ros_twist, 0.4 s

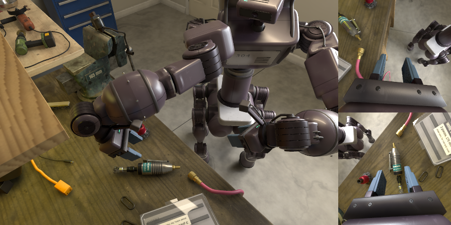R 746 -405 150, -10 56 -82, 99 12 -4, 47. L 676 -100 138, -46 -55 -70, -72 69 -7, 41. Camera 1115 -233 711, -67 -11 -73, -10 99 -6

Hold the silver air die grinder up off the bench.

right_twist: {linear: {x: -0.004, y: -0.001, z: -0.081}, angular: {x: 0.00, y: 0.00, z: 0.00}}
right_gripper: {position: 0.047}
left_twist: {linear: {x: -0.004, y: 0.000, z: -0.083}, angular: {x: -0.01, y: -0.02, z: 0.00}}
left_gripper: {position: 0.041}
